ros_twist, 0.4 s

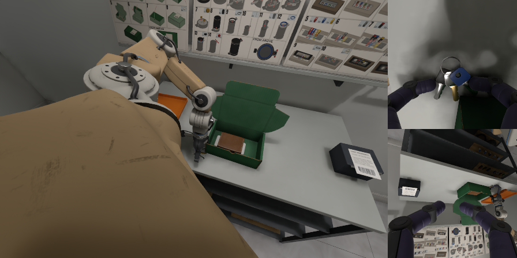R 427 -251 1086, 12 70 -70, -95 29 13, 20, tips 0 -18 146, 0 18 147. L 220 394 779, 0 0 -100, 61 79 0, 42, tips 0 30 130, 0 -29 130. Base. Head 66 50. Camera 50 70 1393, 26 59 -77, 91 -41 0

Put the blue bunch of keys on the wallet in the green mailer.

right_twist: {linear: {x: 0.000, y: 0.001, z: 0.000}, angular: {x: 0.00, y: 0.00, z: 0.00}}
right_gripper: {position: 0.020}
right_thumb: {thumb_x: 0.000, thumb_y: 0.000, thumb_z: 0.000}
right_index: {index_x: 0.000, index_y: 0.000, index_z: 0.000}
left_twist: {linear: {x: -0.001, y: 0.001, z: 0.014}, angular: {x: 0.00, y: 0.00, z: 0.00}}
left_gripper: {position: 0.026}
left_thumb: {thumb_x: 0.000, thumb_y: 0.000, thumb_z: 0.000}
left_index: {index_x: 0.000, index_y: 0.000, index_z: 0.000}
cmd_vel: {linear: {x: 0.000, y: 0.000}, angular: {z: 0.000}}
head: {pan: 0.00, tilt: 0.00}
